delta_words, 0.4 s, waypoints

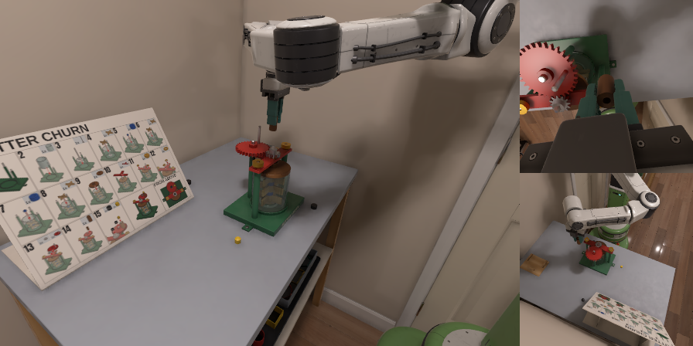R 57 221 782, 0 100 0, 45 0 89, 23. Base. Camera 472, 3 46 89, 100 -6 0

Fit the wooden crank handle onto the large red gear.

R left 45 up 43 near 40 tipaway 0 close 23 B500500500
